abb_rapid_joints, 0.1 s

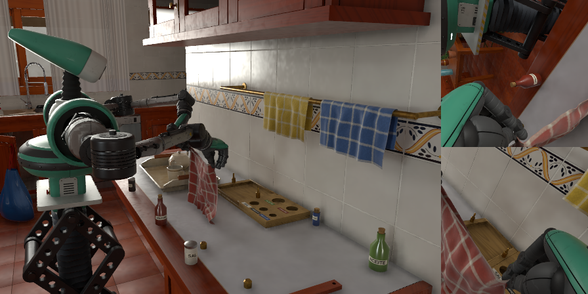R joints 57 91 -55 132 82 -33 20, 434 -200 234, 20 30 -93, 84 44 32, 0, tips 11 47 124, 21 49 125, 1 52 126, -13 47 122, -27 49 110. L joints 91 41 -81 95 127 -83 -136, 433 33 243, 28 -59 -76, 96 12 26, 0, tips 10 -54 120, 21 -44 123, 1 -56 129, -12 -47 122, -28 -49 109. Torso joints 333. Base. Camera -86 -1313 591, 43 87 -23, 90 -45 -1
T_ROB_R: MoveAbsJ [56.7,90.6,-55.3,132.3,82.1,-32.6,19.9], vmax, fine, tool0;
T_ROB_R: g_MoveTo 0.0;
T_ROB_R: Set_thumb [11.4,47.5,123.7];
T_ROB_R: Set_index [21.4,49.0,125.2];
T_ROB_R: Set_middle [0.8,52.4,126.2];
T_ROB_R: Set_ring [-12.6,47.0,121.9];
T_ROB_R: Set_little [-27.2,49.2,109.7];
T_ROB_L: MoveAbsJ [90.8,41.4,-81.1,95.3,126.9,-82.9,-136.0], vmax, fine, tool0;
T_ROB_L: g_MoveTo 0.0;
T_ROB_L: Set_thumb [9.6,-53.6,120.5];
T_ROB_L: Set_index [20.6,-43.6,123.2];
T_ROB_L: Set_middle [1.3,-56.5,128.7];
T_ROB_L: Set_ring [-12.2,-46.9,121.6];
T_ROB_L: Set_little [-28.0,-48.9,109.5];
Set_torso [333.3];
Set_base [0.0,0.0,0.0];

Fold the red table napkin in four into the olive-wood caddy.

T_ROB_R: MoveAbsJ [53.3,88.3,-58.4,129.6,76.3,-26.6,20.3], vmax, fine, tool0;
T_ROB_R: Set_thumb [20.1,84.3,102.3];
T_ROB_R: Set_index [18.3,27.6,114.4];
T_ROB_R: Set_middle [4.6,39.6,119.7];
T_ROB_R: Set_ring [-12.6,47.7,121.8];
T_ROB_R: Set_little [-27.6,49.6,109.6];
T_ROB_L: MoveAbsJ [87.8,40.7,-81.9,93.6,123.4,-80.7,-139.6], vmax, fine, tool0;
T_ROB_L: g_MoveTo 0.6;
T_ROB_L: Set_thumb [20.2,-79.9,103.5];
T_ROB_L: Set_index [18.7,-27.5,113.9];
T_ROB_L: Set_middle [5.0,-37.7,119.1];
T_ROB_L: Set_ring [-12.1,-47.6,121.6];
T_ROB_L: Set_little [-27.9,-49.8,109.4];
Set_torso [335.9];
Set_base [-0.1,-0.1,0.0];
